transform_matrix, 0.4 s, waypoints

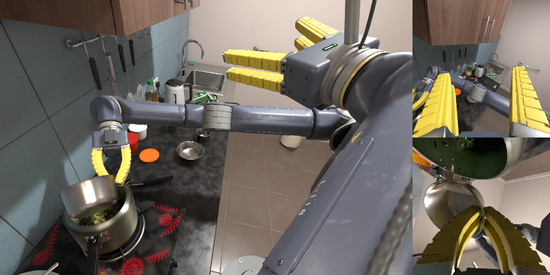R 676 154 339, -49 75 -44, -80 -59 -12, 1. L 387 37 703, 60 -80 -7, -74 -58 35, 110. Camera 401 407 782, 14 -77 -63, -96 -25 10
right matrix: 0.348 -0.798 -0.492 0.676 -0.290 -0.590 0.754 0.154 -0.892 -0.120 -0.436 0.339; gripper: 0.001
left matrix: 0.317 -0.738 0.595 0.387 0.154 -0.579 -0.800 0.037 0.936 0.346 -0.070 0.703; gripper: 0.110

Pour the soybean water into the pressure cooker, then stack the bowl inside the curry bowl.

right matrix: 0.411 -0.789 -0.457 0.672 -0.342 -0.598 0.725 0.157 -0.845 -0.142 -0.516 0.338; gripper: 0.000
left matrix: 0.318 -0.738 0.596 0.387 0.154 -0.580 -0.800 0.036 0.935 0.346 -0.071 0.703
